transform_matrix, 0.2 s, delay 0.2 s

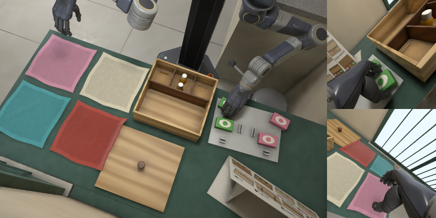R 439 -431 243, 0 0 -100, 100 0 0, 62, tips 15 8 125, 21 85 125, 4 86 125, -12 86 122, -28 89 109. L 391 288 38, 0 0 -100, -98 19 0, 46, tips 16 -17 124, 20 -78 125, 4 -77 125, -12 -76 122, -28 -86 110. Base. Camera 949 132 1130, -35 -9 -93, -40 91 7
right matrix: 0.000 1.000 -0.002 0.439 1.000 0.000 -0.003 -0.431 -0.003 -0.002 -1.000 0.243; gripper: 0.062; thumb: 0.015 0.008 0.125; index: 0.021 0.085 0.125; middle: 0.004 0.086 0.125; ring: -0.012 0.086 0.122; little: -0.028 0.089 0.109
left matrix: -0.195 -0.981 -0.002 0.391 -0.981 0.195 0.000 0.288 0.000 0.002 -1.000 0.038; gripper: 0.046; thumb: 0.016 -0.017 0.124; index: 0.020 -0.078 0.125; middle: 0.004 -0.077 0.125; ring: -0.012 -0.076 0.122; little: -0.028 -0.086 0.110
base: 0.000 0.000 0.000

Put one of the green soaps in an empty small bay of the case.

right gripper: 0.063; index: 0.021 0.085 0.126; little: -0.028 0.090 0.109
left matrix: -0.195 -0.981 -0.002 0.391 -0.981 0.195 0.001 0.289 0.000 0.002 -1.000 0.053; gripper: 0.031; thumb: 0.018 -0.055 0.112; index: 0.020 -0.056 0.120; middle: 0.004 -0.065 0.122; ring: -0.012 -0.070 0.121
